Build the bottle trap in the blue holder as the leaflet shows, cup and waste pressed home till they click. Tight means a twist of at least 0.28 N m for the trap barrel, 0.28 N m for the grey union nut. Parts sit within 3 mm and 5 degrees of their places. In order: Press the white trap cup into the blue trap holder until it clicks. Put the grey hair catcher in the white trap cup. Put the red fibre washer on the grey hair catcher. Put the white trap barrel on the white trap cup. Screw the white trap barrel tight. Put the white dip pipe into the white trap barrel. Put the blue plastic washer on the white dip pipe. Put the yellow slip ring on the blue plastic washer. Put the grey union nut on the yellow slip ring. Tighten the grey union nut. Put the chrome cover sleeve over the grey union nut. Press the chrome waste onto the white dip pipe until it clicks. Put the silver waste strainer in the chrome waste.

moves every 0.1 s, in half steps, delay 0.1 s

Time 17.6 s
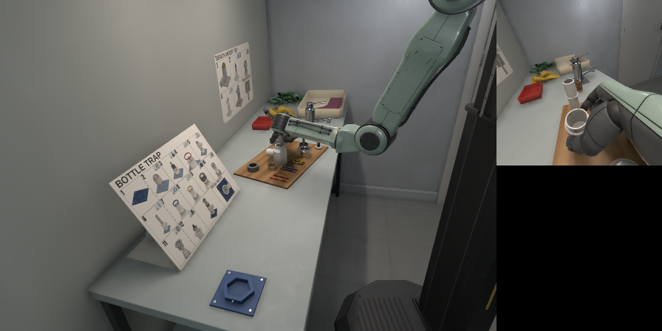C528 R522633568459571557581500559032t519521649i520592650m508553580r487549571e588593460

R459438439500480500500
R450450425500476500500
R448462420500476500500m500501499r499502499
R447472416500474500500
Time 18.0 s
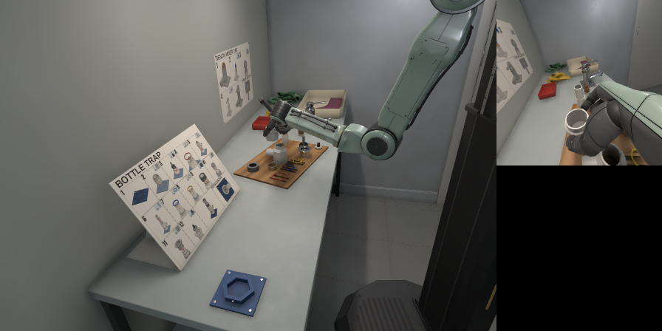C528 R513619555451571551572500570032t519521649i520592650m508554577r487550568e591595454

R447478414500472500500
R451486411500472500500
R453490410499470502500
R456492408499470502500
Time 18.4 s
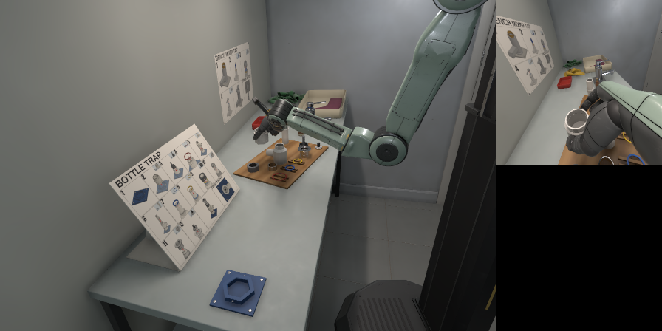C528 R501614536443571540557499582033t519521649i520592650m508554576r486552568e594597448

R456494406500468500500
R459498405500468500500
R463502404497468501500
R466504403497468501500
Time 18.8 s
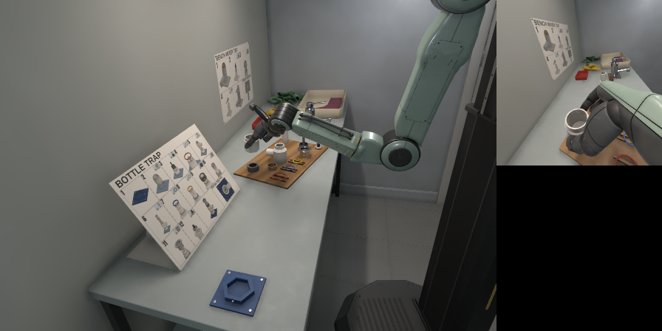C528 R491613514435571526536499593033t519521649i520592650m508554576r486552568e599598443

R468504402500466500500
R470506402500466500500
R473506401499466502500
R475508400497466501500
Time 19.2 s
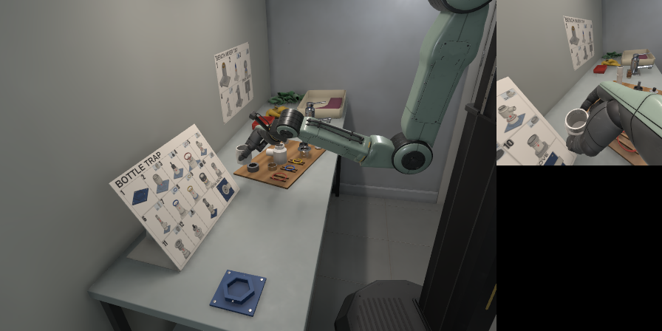C528 R484614492431571510513499599033t519521649i520592650m508554576r486552568e604599439

R478510398498466499500
R481512400500466500500
R483512400499466502500
R486514399497468501500
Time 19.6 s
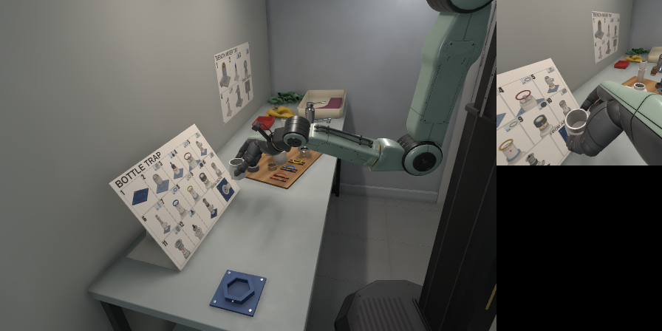C528 R479616469430571492488499599033t519521649i520592650m508554576r486552568e609600437

R488514398498468499500
R490516398498468499500
R494518400498468499500
R497518398497468501500
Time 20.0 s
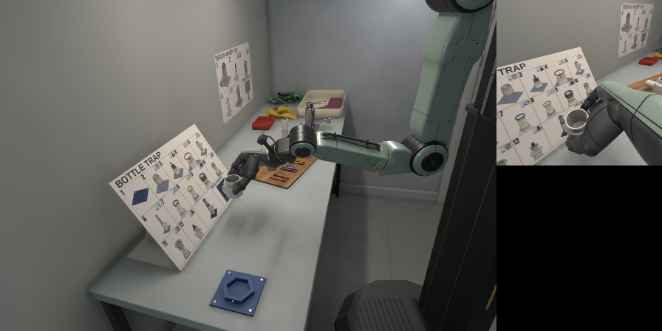C528 R477618446434571476465499594033t519521649i520592650m508554576r486552568e612600437

R499518397499468502500
R501518398500470500500
R503520398498472499500
R505520397498472499500
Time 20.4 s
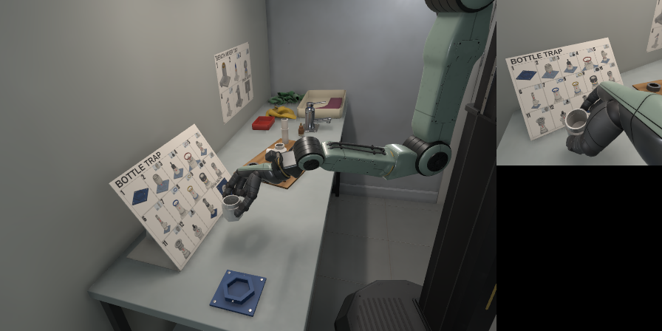C528 R477622423441571462445499583033t519521649i520592650m508554576r486552568e613600436

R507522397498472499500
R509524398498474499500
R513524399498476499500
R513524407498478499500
